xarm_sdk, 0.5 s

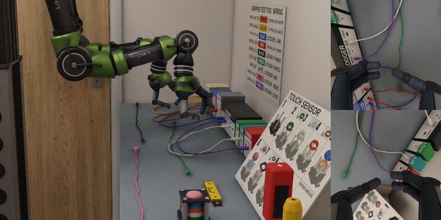R 552 -210 150, 47 6 -88, 70 59 41, 18, tips 0 -18 130, 12 17 131, -12 17 131. L 498 112 108, 46 -10 -88, -84 28 -47, 20, tips 0 19 129, 12 -18 130, -12 -18 131. Base. Camera 293 -1671 527, 9 97 -23, 100 -9 1
right.set_servo_cartesian([552.1, -210.0, 149.8, 154.8, 13.4, 123.8])
right.set_gripper_position(124)
right.move_thumb(0.0, -18.5, 129.5)
right.move_index(11.5, 16.8, 130.7)
right.move_middle(-11.5, 17.3, 130.9)
left.set_servo_cartesian([498.3, 112.1, 108.3, -151.7, 2.4, -107.1])
left.set_gripper_position(137)
left.move_thumb(0.0, 19.3, 129.2)
left.move_index(11.5, -18.4, 130.3)
left.move_middle(-11.5, -17.7, 130.8)
base.move(0.0, 0.0, 0.0)

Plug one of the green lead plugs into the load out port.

right.set_servo_cartesian([504.8, -302.4, 95.5, 154.1, 3.6, 89.2])
right.set_gripper_position(125)
right.move_thumb(0.0, -19.2, 129.4)
right.move_index(11.5, 16.8, 130.2)
right.move_middle(-11.5, 17.9, 131.1)
left.set_servo_cartesian([485.5, 93.6, 82.5, -156.2, -2.6, -100.0])
left.move_thumb(0.0, 19.4, 129.2)
left.move_index(11.5, -18.5, 130.2)
left.move_middle(-11.5, -17.8, 130.7)
base.move(0.0, -0.2, 0.0)
